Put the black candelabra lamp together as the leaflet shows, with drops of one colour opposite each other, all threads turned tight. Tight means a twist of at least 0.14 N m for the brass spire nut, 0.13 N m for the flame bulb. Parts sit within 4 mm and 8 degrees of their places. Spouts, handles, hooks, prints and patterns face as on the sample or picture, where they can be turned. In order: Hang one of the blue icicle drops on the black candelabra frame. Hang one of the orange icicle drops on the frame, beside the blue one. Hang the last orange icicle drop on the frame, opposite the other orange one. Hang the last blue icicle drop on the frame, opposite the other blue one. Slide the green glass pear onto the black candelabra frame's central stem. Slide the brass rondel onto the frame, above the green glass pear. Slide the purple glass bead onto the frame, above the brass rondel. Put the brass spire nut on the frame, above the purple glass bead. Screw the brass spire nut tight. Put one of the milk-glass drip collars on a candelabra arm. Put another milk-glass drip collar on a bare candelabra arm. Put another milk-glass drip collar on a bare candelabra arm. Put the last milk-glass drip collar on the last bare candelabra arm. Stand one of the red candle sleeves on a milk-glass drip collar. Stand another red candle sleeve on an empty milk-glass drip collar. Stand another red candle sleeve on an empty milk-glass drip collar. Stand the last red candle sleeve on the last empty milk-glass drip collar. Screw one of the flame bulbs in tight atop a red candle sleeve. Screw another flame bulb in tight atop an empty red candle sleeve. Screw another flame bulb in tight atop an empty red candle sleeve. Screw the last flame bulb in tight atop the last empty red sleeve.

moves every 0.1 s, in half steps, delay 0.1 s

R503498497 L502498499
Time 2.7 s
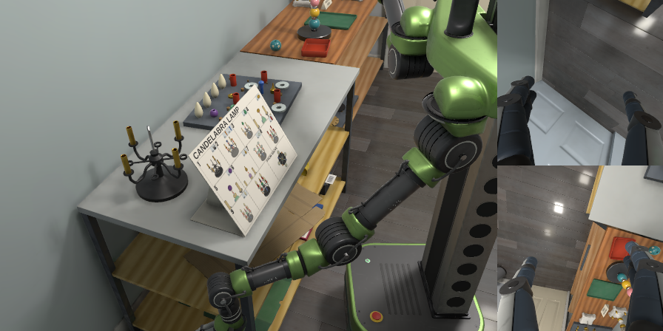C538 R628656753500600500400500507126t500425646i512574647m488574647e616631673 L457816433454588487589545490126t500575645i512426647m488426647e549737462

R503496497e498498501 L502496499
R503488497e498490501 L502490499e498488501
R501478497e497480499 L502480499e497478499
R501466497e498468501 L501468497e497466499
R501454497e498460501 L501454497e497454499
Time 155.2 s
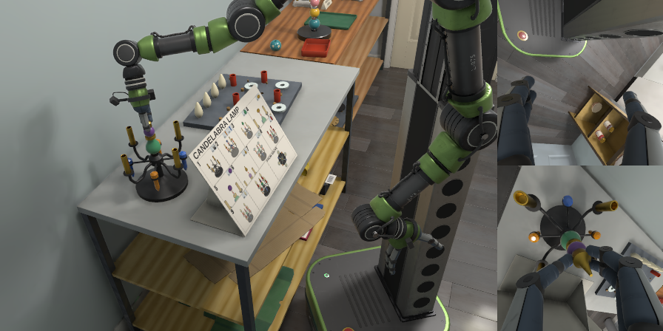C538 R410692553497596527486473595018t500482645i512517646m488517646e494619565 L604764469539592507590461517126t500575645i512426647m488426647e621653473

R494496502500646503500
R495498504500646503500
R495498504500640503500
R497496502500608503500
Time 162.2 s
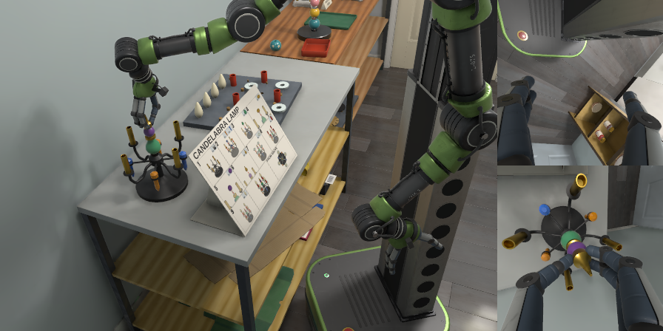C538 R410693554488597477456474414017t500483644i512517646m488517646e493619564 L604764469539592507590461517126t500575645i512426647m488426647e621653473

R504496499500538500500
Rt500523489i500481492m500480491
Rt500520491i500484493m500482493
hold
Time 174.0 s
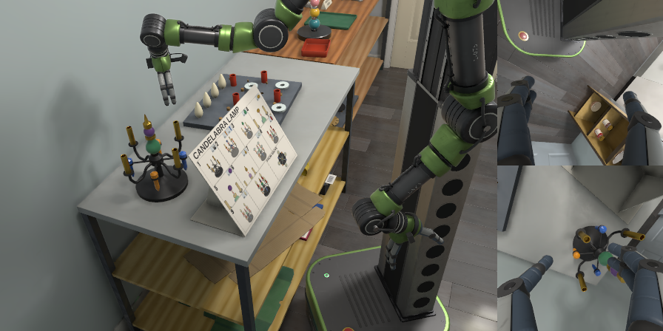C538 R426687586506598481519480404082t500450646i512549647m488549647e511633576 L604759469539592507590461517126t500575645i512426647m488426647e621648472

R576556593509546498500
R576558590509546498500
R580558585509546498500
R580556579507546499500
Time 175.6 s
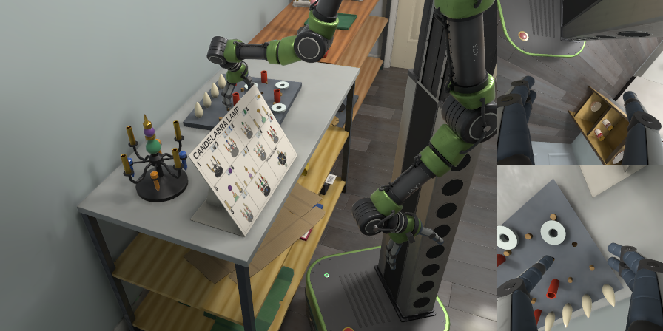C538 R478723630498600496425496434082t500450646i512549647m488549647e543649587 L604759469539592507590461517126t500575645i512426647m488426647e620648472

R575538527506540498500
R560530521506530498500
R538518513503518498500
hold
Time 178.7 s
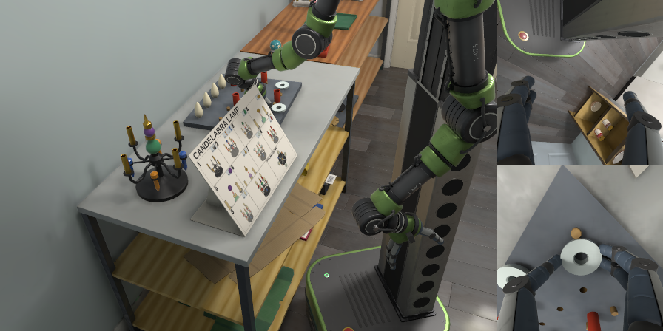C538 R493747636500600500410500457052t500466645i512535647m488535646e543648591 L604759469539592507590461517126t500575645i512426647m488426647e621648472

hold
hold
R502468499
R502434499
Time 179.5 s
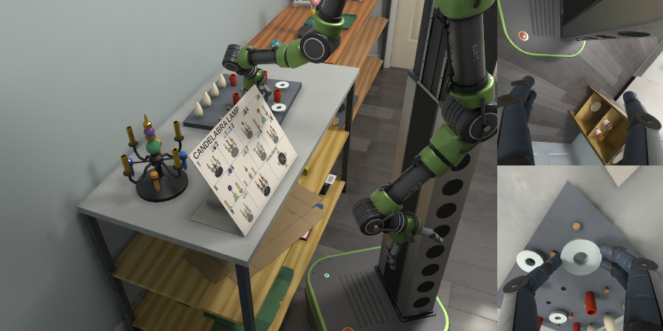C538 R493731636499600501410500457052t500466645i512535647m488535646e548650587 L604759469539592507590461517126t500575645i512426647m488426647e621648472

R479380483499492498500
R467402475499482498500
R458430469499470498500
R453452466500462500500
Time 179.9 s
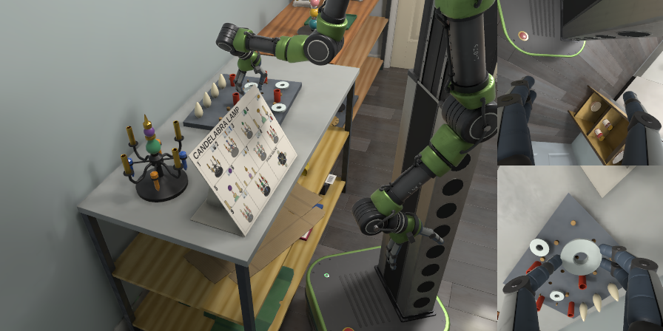C538 R489712634500600500413500451052t500466645i512535647m488535646e551651585 L604759469539592507590461517126t500575645i512426647m488426647e621648472

R447470462500456500500
R442478459500452500500
R440484456498452501500
R437488453498452501500
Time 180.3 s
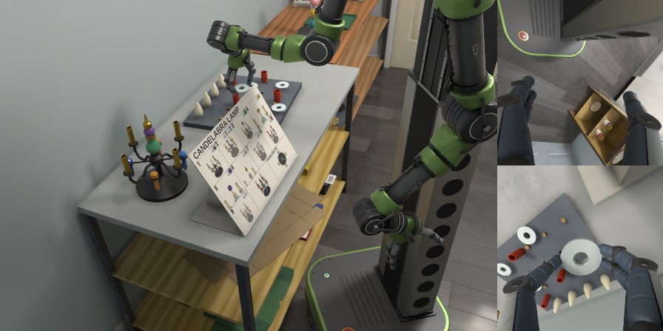C538 R480706627500600500428500431052t500466645i512535647m488535646e548650584 L604759469539592507590461517126t500575645i512426647m488426647e621648472

R439490451498452501500
R439492449500452500500
R440490443500454500500
R439490439501454502500
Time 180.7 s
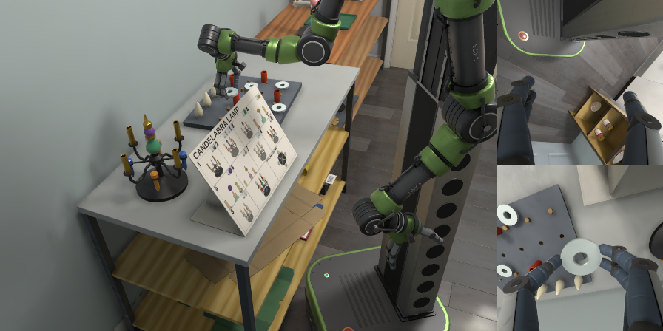C538 R470705619500600500449500414052t500466645i512535647m488535646e545650582 L604759469539592507590461517126t500575645i512426647m488426647e621648472

R442490436500454503500
R442488433498452501500
R446488431498452501500
R447488430500452500500
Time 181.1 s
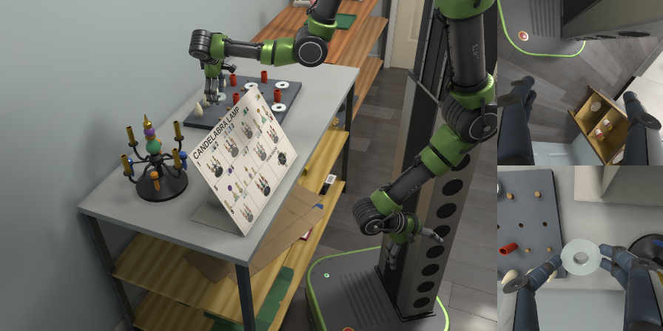C538 R459704609500600500474500403052t500466645i512535647m488535646e541649580 L604759469539592507590461517126t500575645i512426647m488426647e621648472

R450490427500452500500
R452488426498452501500
R452488423498452501500
R455488421498454501500
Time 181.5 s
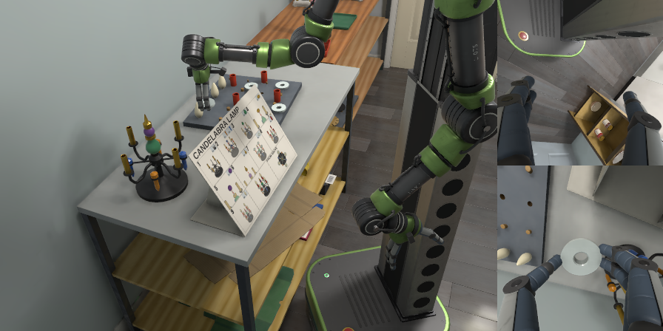C538 R451702597500600499502499400052t500466645i512535647m488535646e537648576 L604759469539592507590461517126t500575645i512426647m488426647e621648472

R457488417498454501500
R458488414498454501500
R461488411500452503500
R465488410501452502500
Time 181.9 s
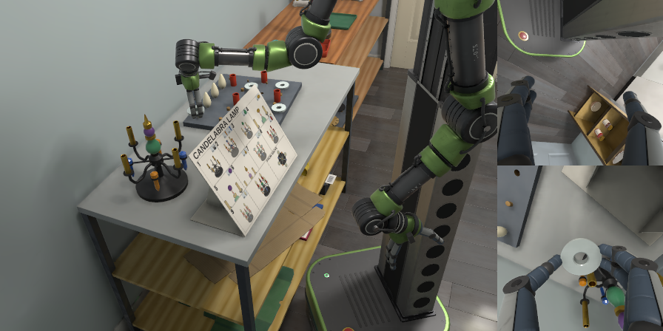C538 R444701585500600499525499403052t500466645i512535647m488535646e534646573 L604759469539592507590461517126t500575645i512426647m488426647e621648472

R469488409500452500500
R471488408500452500500
R474488406498452501500
R474488403498454501500
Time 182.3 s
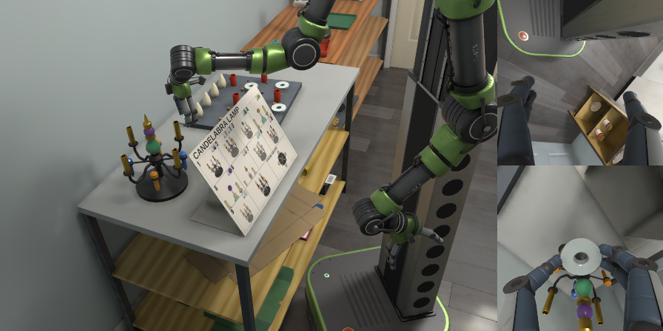C538 R437699568501600500554499416052t500466645i512535647m488535646e532645569 L604759469539592507590461517126t500575645i512426647m488426647e621648472

R478488401498454501500
R481488398498454501500
R484488398500452500500
R485488400500454500500
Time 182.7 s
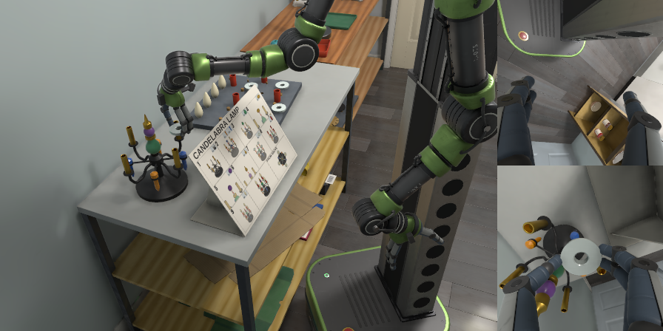C538 R433697551501600500574499433052t500466645i512535647m488535646e529644564 L604759469539592507590461517126t500575645i512426647m488426647e621648472

R488500417500462500500
R493514439498472501500
R496514465498484501500
R499508486498492501500
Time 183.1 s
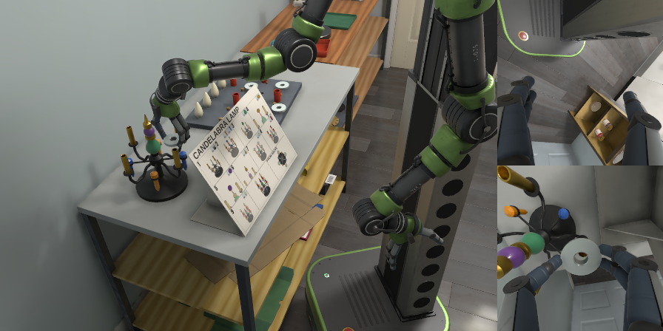C538 R431698538501600500586499449052t500466645i512535647m488535646e527642559 L604759469539592507590461517126t500575645i512426647m488426647e621648472

hold
hold
hold
hold
R504506499499500498500
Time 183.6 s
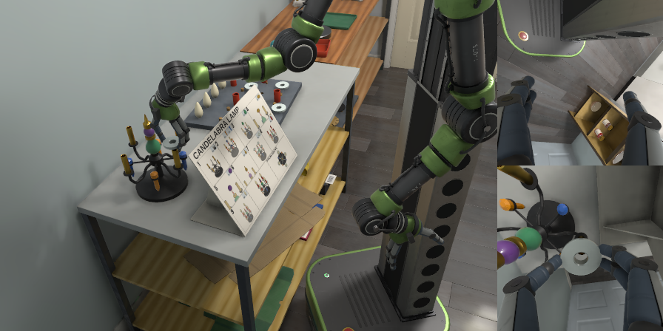C538 R431699537501600500588499452052t500466645i512535647m488535646e527642559 L604759469539592507590461517126t500575645i512426647m488426647e621648473

R504516499
R504520499
R503522500
R503522500
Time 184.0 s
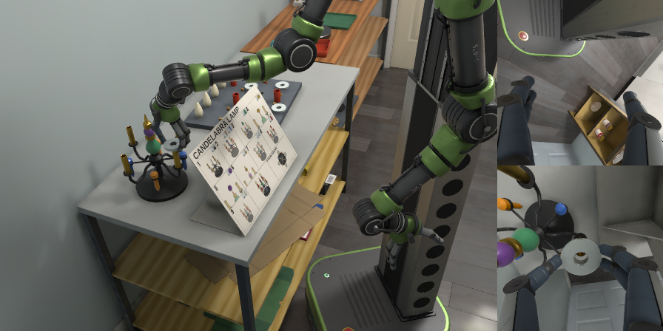C538 R431701536501600499588498452052t500466645i512535647m488535646e527641559 L604759469539592507590461517126t500575645i512426647m488426647e621648472

R503526500
R503540500
R503554500
R503562500
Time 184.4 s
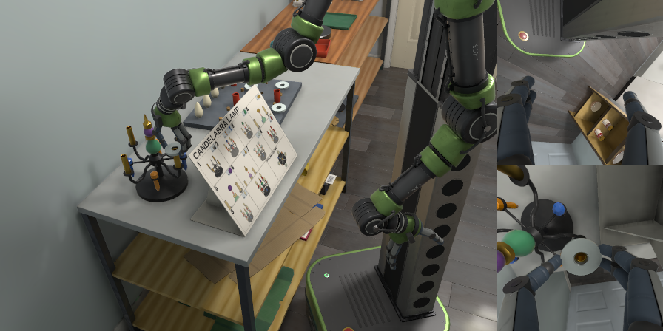C538 R431706536501600499588498452052t500466645i512535647m488535646e527641559 L604759469539592507590461517126t500575645i512426647m488426647e621648472

R503562500
R503552500
R501538502
R501520502
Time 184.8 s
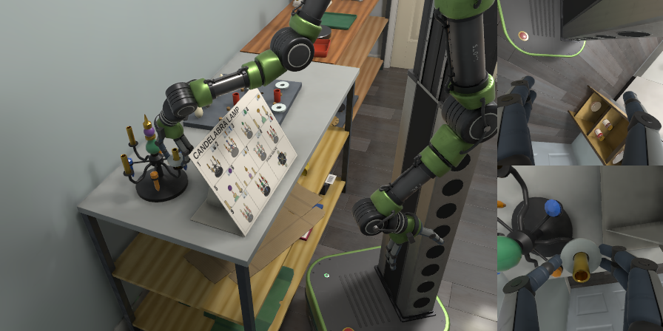C538 R431716536502600499588498452052t500466645i512535647m488535646e525640558 L604759469539592507590461517126t500575645i512426647m488426647e621648472

Rt500509499i500491498
hold
hold
Rt500507499i500494499m500494499
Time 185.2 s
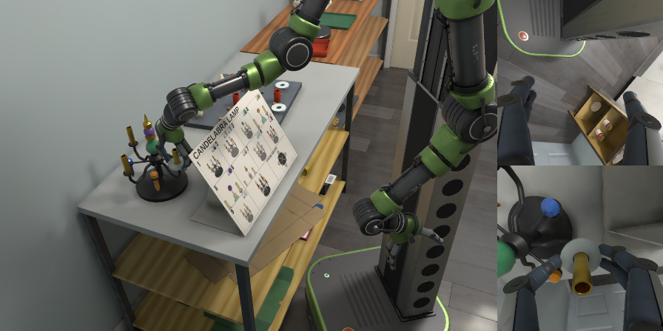C538 R431719536501600499588498452052t500465645i512534647m488535646e524640558 L604759469539592507590461517126t500575645i512426647m488426647e621648472

R503500500t500503500i500498500m500498500
Rt500499500i500501500m500501500
Rt500498500i500502500m500503500
R503498500t500497500i500504500m500504500
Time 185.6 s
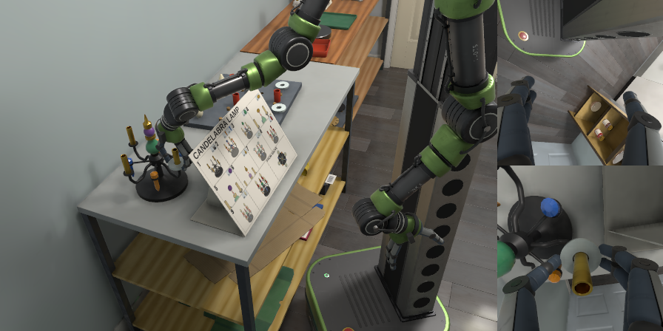C538 R431719536501600499588498452054t500464645i512535647m488535647e524640558 L604759469539592507590461517126t500575645i512426647m488426647e621648472

Rt500496500i500505500m500504500
Rt500488500i500512500m500511500
Rt500488500i500511500m500511500
hold
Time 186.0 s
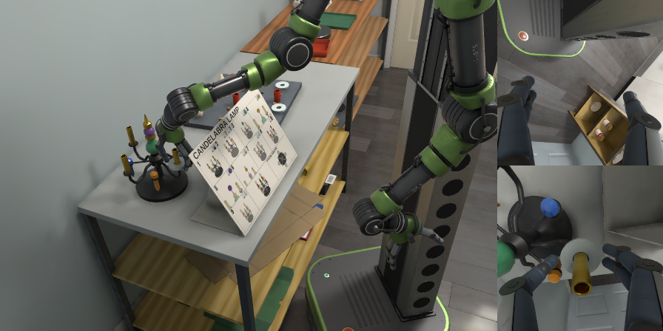C538 R431719536501600499588498452070t500456646i512543647m488543647e524640558 L604759469539592507590461517126t500575645i512426647m488426647e621648472

hold
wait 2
R501494502
R501466502
R501432502
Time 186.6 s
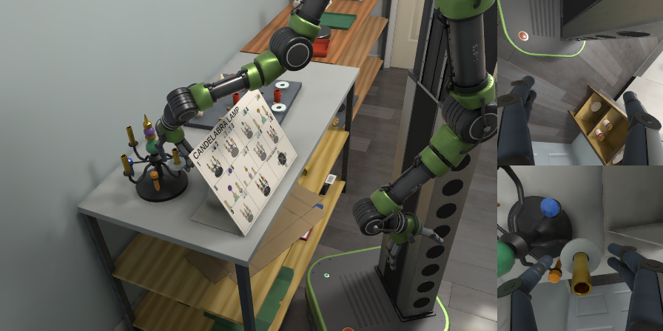C538 R431719536501600499588498452082t500450645i512549647m488549647e524640558 L604759469539592507590461517126t500575645i512426647m488426647e621648472

R502396503
R503374510
R505378539502506499500
R509398572502514499500
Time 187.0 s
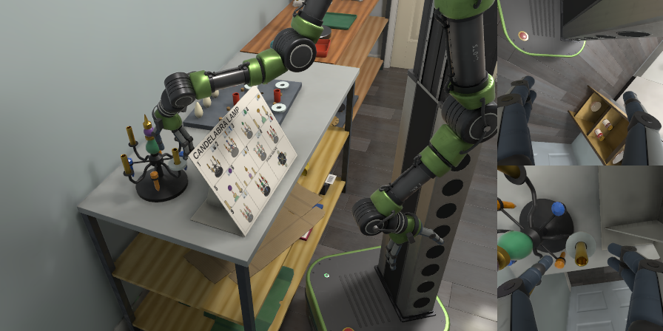C538 R431705537501600499588499452082t500450645i512549647m488549647e527642559 L604759469539592507590461517126t500575645i512426647m488426647e621648472

R512442605502522499500
R516484627500528500500
R521516639500532500500
R525530641500532500500
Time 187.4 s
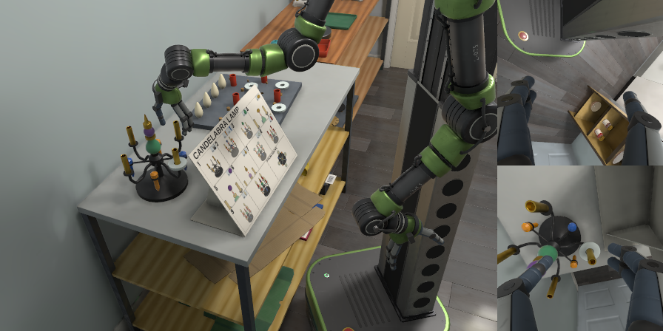C538 R433693551501600499582499443082t500450645i512549647m488549647e530644564 L604759469539592507590461517126t500575645i512426647m488426647e621648473

R530536639502532499500
R536538637502532499500
R542538635503532500500
R548538632501532502500
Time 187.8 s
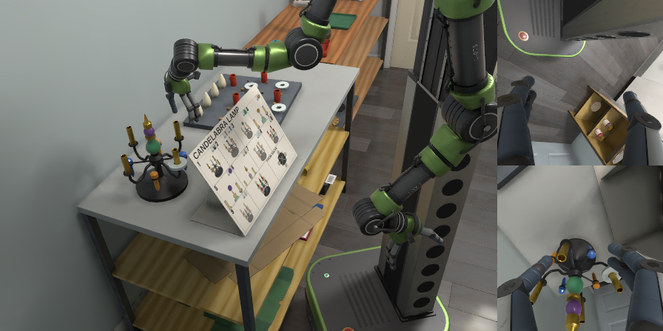C538 R436698572501600499572498431082t500450645i512549647m488549647e534646571 L604759469539592507590461517126t500575645i512426647m488426647e621648473

R556538629501532502500
R562538627500534500500
R568538625502534499500
R572538621503534500500
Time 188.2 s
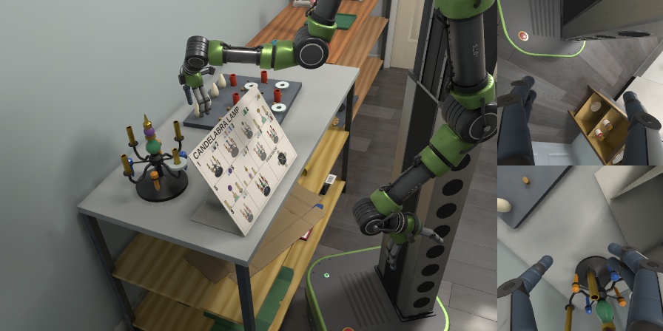C538 R445705596501600499556498417082t500450645i512549647m488549647e541649577 L604759469539592507590461517126t500575645i512426647m488426647e621648473

R580538618503534500500
R586538613501536502500
R593538608500536500500
R596538603500536500500
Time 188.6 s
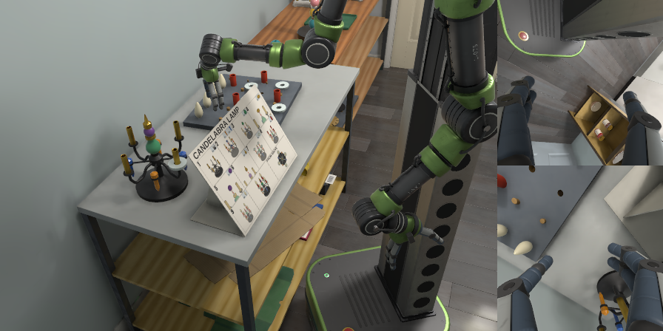C538 R456711614501600499541499409082t500450645i512549647m488549647e548651580 L604759469539592507590461517126t500575645i512426647m488426647e620648472

R602538598502536499500
R609538593503536500500
R614538586503538500500
R616538579502538499500
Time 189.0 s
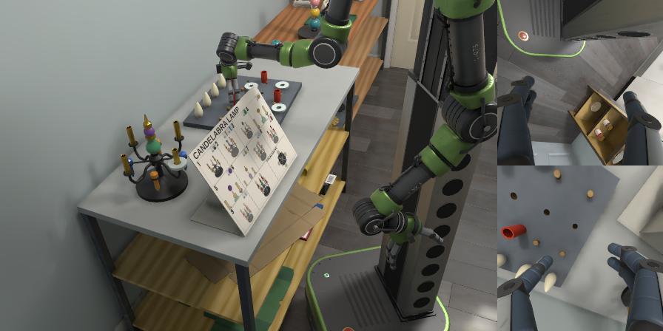C538 R474718633500600499518499402082t500450645i512549647m488549647e555652581 L604759469539592507590461517126t500575645i512426647m488426647e621648472

R621538573502540499500
R624538567502540499500
R628538562502540499500
R626536553502538499500
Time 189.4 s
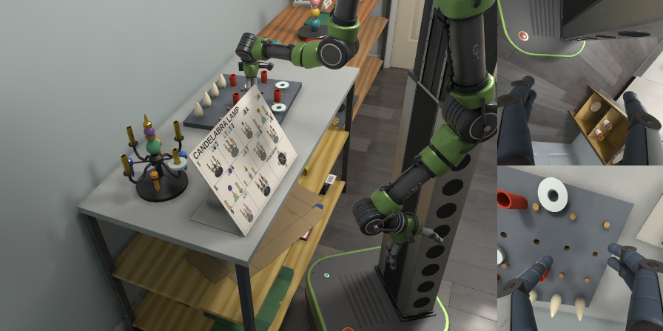C538 R494725647500600499496499400082t500450645i512549647m488549647e562653580 L604759469539592507590461517126t500575645i512426647m488426647e621648472

R613532543502534499500
R590524533502528499500
R557514521502518499500
hold
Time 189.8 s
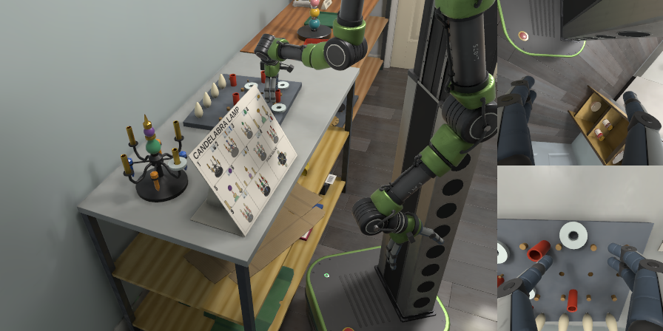C538 R513730655500600499476499403082t500450645i512549647m488549647e566653578 L604759469538592507590461517126t500575645i512426647m488426647e621648472

R510502503
hold
hold
hold
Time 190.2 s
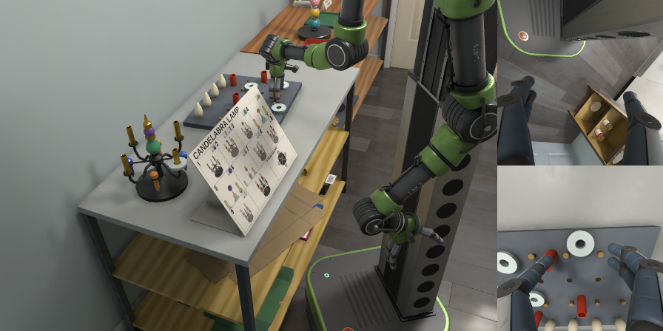C538 R516731656500600499472500404082t500450645i512549647m488549647e567653578 L604759469539592507590461517126t500575645i512426647m488426647e621648472

R499524498t500505500i500495500m500495500
R497550500501500502500
R499572498t500505500i500495500m500495500
R500574500t500505500i500495500m500495500
R500562500t500505500i500495500m500495500
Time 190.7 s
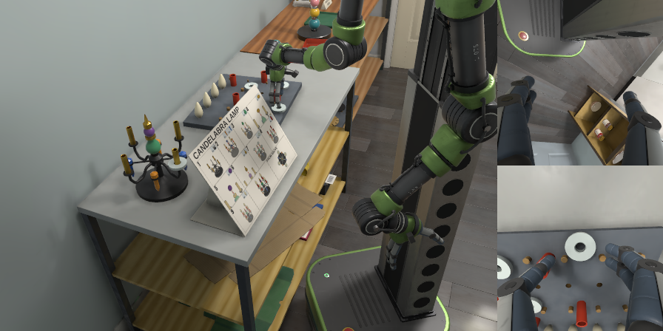C538 R516738656500600500472500404073t500454645i512544647m488545647e565653579 L604759469538592507590461517126t500575645i512426647m488426647e621648472

R502544499t500505500i500495500m500495500
Rt500505500i500495500m500495500
Rt500505500i500495500m500495500
R502502499t500505500i500495500m500495500
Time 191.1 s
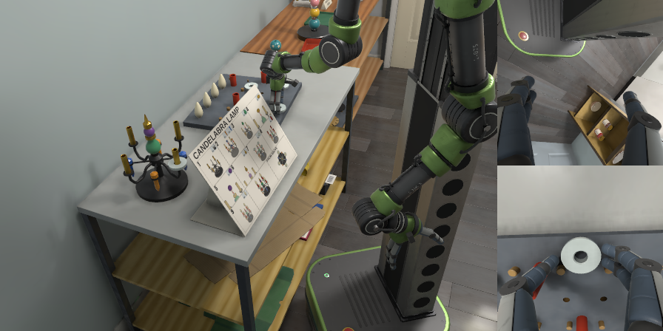C538 R516746656500600500472500404064t500459645i512540647m488540647e563653582 L604759469539592507590461517126t500575645i512426647m488426647e621648472

Rt500505500i500495500m500495500
Rt500505500i500495500m500495500
Rt500501500i500499500m500499500
Rt500505499i500497499m500497499
Rt500509498i500494499m500494499
Rt500511498i500492499m500492499
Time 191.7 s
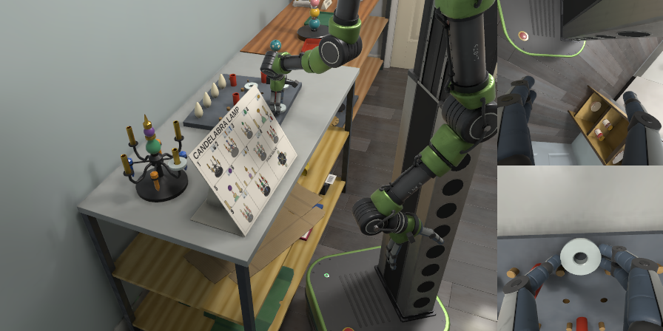C538 R516747656500600500472500404054t500464646i512535647m488535647e563653582 L604759469539592507590461517126t500575645i512426647m488426647e621648472

Ri500492499m500491499
Ri500491499
hold
R499480498
R496448495
R484420482500494500500
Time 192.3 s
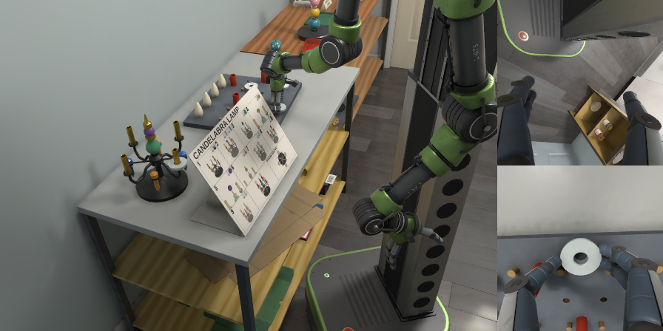C538 R516747656500600500472500404052t500465645i512534647m488534647e563653582 L604759469539592507590461517126t500575645i512426647m488426647e621648472

R460404463500484500500
R437408440500474500500
R418426422500468500500
R407442411500464500500
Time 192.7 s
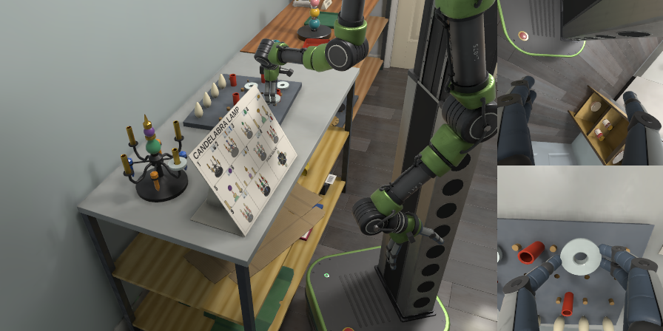C538 R509731650500600500481500402052t500465645i512534647m488534647e567653577 L604759469539592507590461517126t500575645i512426647m488426647e621648472

R399454407500462500500
R396456406498462501500
R396456406498462501500
R397456405498462501500
